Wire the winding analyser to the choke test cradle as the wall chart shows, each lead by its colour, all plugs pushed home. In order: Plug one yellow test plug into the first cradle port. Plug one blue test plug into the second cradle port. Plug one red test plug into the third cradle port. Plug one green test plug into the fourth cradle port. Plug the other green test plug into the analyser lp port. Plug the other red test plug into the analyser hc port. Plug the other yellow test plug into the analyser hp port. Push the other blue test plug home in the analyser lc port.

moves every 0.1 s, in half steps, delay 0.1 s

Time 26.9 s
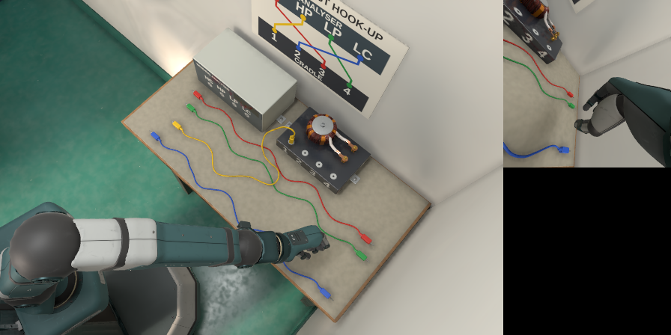C570 R542744284536589471584483552012t515527624i515566625m506543575e435641274

R515562441470486501500
R512560449474488501500
R509550461480490500500
R505536472486494500500
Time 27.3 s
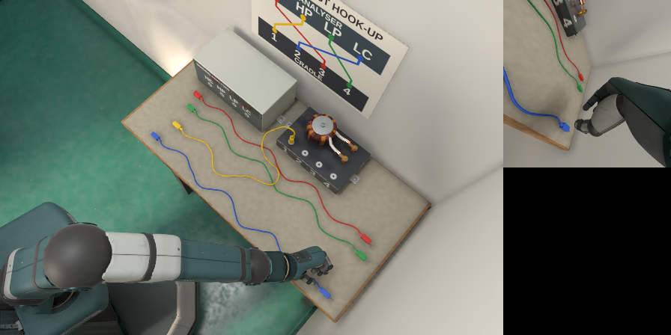C570 R544755274539583459579494561012t515527624i515566625m506543575e443648271

R502518486
R501506494
hold
hold
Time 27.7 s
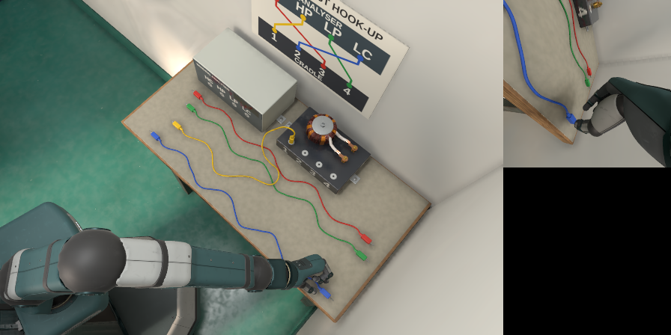C570 R545758271539581456578496563012t515527624i515566625m506543575e445649271

hold
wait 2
R504514496
R509528493
R513534489500502500500
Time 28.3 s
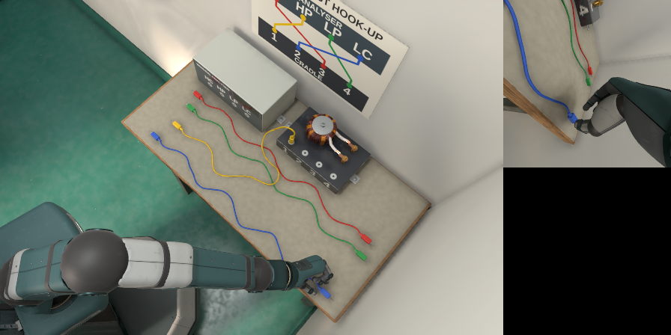C570 R546762270539581456578497563012t515527624i515566625m506543575e447651271

R513530489
R511524489500502500500
R507518491
R505510494
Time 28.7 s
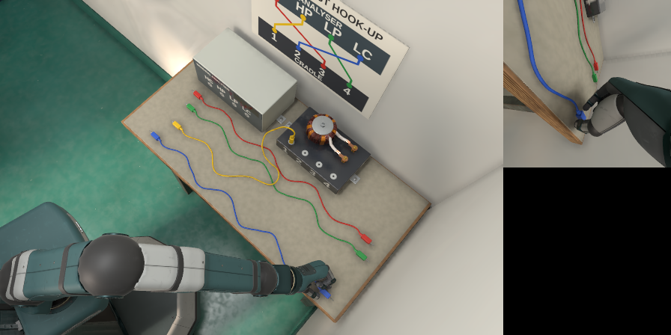C570 R548766268538581455579497562012t515528624i515566625m506543575e450655270

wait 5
Rt501499500
hold
Rt501499501
Rt502499501
Rt501503500i500496500
Rt500505500
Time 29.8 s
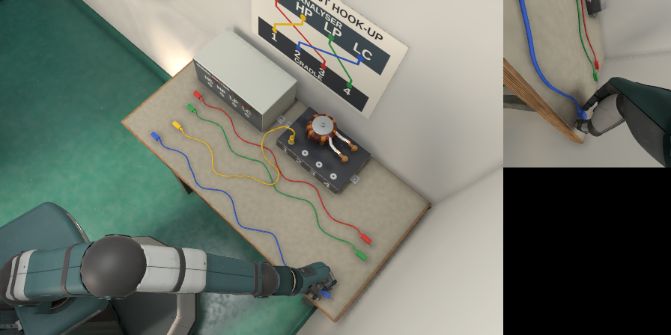C570 R548766267538581455579497562012t515528624i515566625m506543575e451655270

Ri500496500
Rt501505500i501496500
Rt501505500i500496500
Rt502506500i501496500
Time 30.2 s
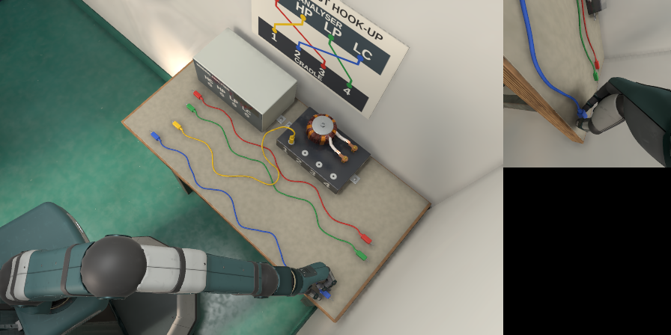C570 R548766267538581455579497562006t514531625i516561625m506543575e451655270

Rt501506500i500495500
Rt502502499i500499500
Rt502507498i501495498m500500499
Rt503511496i502491496m500500497
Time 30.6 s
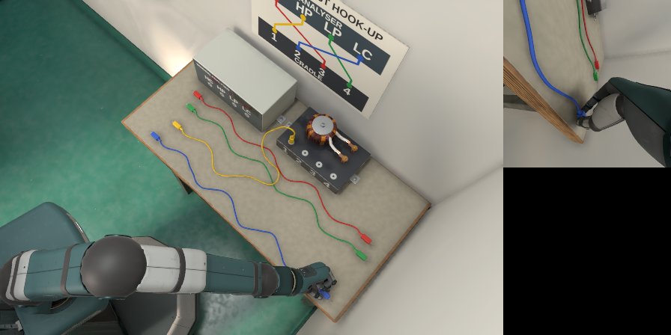C570 R548766267538581455579497562003t513533625i516559626m506543575e451655270

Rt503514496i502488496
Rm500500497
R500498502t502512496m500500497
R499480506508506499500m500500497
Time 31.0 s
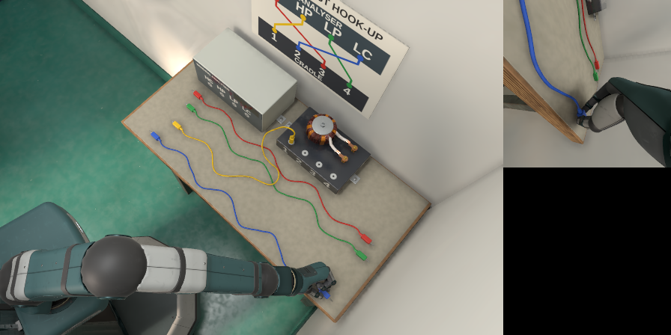C570 R549766267539581455579497562001t514535624i516558625m506544571e451655270

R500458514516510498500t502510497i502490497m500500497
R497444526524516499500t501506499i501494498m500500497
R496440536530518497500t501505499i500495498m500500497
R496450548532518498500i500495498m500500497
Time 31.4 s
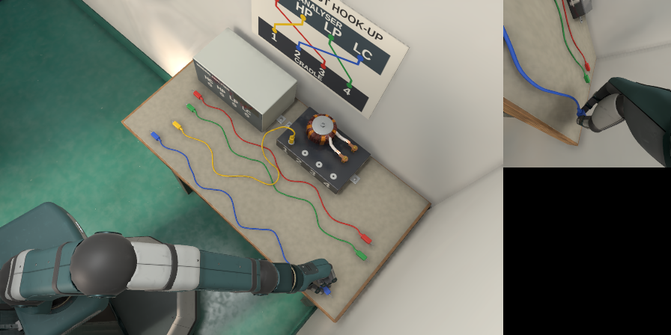C570 R548758272536586463584488553001t514535625i516558625m506544568e445650271

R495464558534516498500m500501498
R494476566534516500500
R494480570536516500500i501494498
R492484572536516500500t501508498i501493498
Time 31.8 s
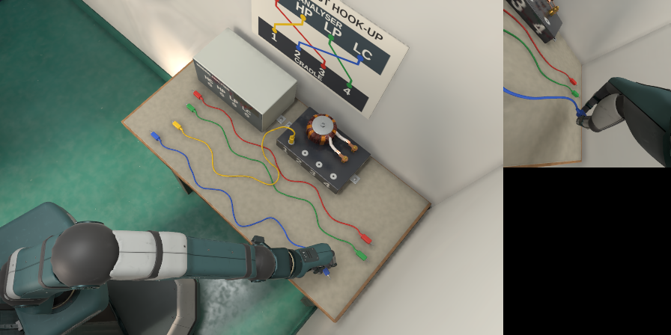C570 R547751285533592481589476538002t514535625i516558625m506545565e442647275

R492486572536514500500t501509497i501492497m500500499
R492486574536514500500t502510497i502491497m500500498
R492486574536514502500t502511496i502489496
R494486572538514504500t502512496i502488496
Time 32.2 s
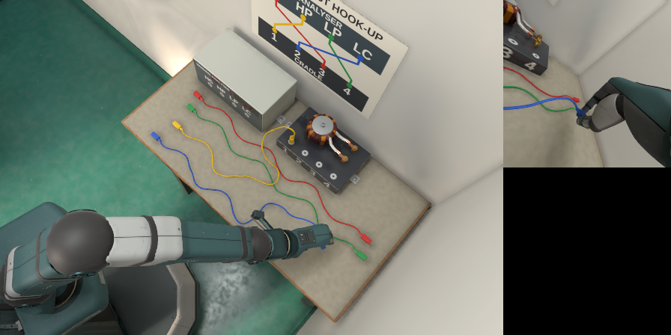C570 R545748300532595503593468520001t514535624i516558625m507545564e440646279

R494486572538514504500
R492488572536512504500
R492488572536512504500
R492488572538512506500
